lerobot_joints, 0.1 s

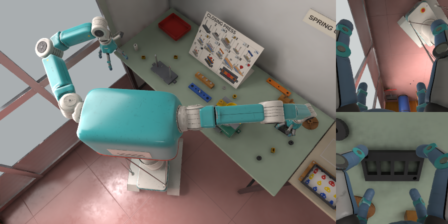R joints 32 99 -101 51 158 -52 -78, 158 -820 32, 1 0 -100, 98 18 1, 90, tips 0 -52 123, 52 0 123, 0 52 123, -52 0 123. L joints 88 55 -52 114 -74 106 -9, 382 172 315, 0 0 -100, 0 -100 0, 126, tips 0 73 123, 73 0 123, 0 -73 123, -73 0 123. Torso joints 417. Base. Camera -316 -249 1258, 39 9 -92, 10 -99 -6
{"right_j1.pos": 31.8, "right_j2.pos": 98.7, "right_j3.pos": -100.8, "right_j4.pos": 50.8, "right_j5.pos": 157.8, "right_j6.pos": -51.8, "right_j7.pos": -78.4, "right_grip.pos": 71, "right_thumb_x.pos": 0.0, "right_thumb_y.pos": -51.6, "right_thumb_z.pos": 123.1, "right_index_x.pos": 51.5, "right_index_y.pos": 0.0, "right_index_z.pos": 122.8, "right_middle_x.pos": 0.0, "right_middle_y.pos": 51.6, "right_middle_z.pos": 122.8, "right_ring_x.pos": -51.6, "right_ring_y.pos": 0.0, "right_ring_z.pos": 122.8, "left_j1.pos": 87.7, "left_j2.pos": 54.7, "left_j3.pos": -52.4, "left_j4.pos": 114.1, "left_j5.pos": -74.2, "left_j6.pos": 106.1, "left_j7.pos": -8.9, "left_grip.pos": 100, "left_thumb_x.pos": 0.0, "left_thumb_y.pos": 72.7, "left_thumb_z.pos": 123.1, "left_index_x.pos": 72.8, "left_index_y.pos": 0.0, "left_index_z.pos": 123.1, "left_middle_x.pos": 0.0, "left_middle_y.pos": -72.8, "left_middle_z.pos": 123.1, "left_ring_x.pos": -72.8, "left_ring_y.pos": 0.0, "left_ring_z.pos": 123.1, "t1.pos": 416.9, "forward.pos": 0.0, "left.pos": 0.0, "turn_left.pos": 0.0}

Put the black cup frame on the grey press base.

{"right_j1.pos": 30.4, "right_j2.pos": 96.7, "right_j3.pos": -100.4, "right_j4.pos": 49.0, "right_j5.pos": 159.1, "right_j6.pos": -51.3, "right_j7.pos": -79.1, "right_grip.pos": 72, "right_thumb_x.pos": 0.0, "right_thumb_y.pos": -52.1, "right_thumb_z.pos": 123.1, "right_index_x.pos": 51.9, "right_index_y.pos": 0.0, "right_index_z.pos": 122.8, "right_middle_x.pos": 0.0, "right_middle_y.pos": 51.9, "right_middle_z.pos": 122.8, "right_ring_x.pos": -51.9, "right_ring_y.pos": 0.0, "right_ring_z.pos": 122.8, "left_j1.pos": 87.7, "left_j2.pos": 54.7, "left_j3.pos": -52.4, "left_j4.pos": 114.1, "left_j5.pos": -74.2, "left_j6.pos": 106.1, "left_j7.pos": -8.9, "left_grip.pos": 100, "left_thumb_x.pos": 0.0, "left_thumb_y.pos": 72.7, "left_thumb_z.pos": 123.1, "left_index_x.pos": 72.8, "left_index_y.pos": 0.0, "left_index_z.pos": 123.1, "left_middle_x.pos": 0.0, "left_middle_y.pos": -72.8, "left_middle_z.pos": 123.1, "left_ring_x.pos": -72.8, "left_ring_y.pos": 0.0, "left_ring_z.pos": 123.1, "t1.pos": 416.8, "forward.pos": 0.0, "left.pos": 0.0, "turn_left.pos": 0.0}
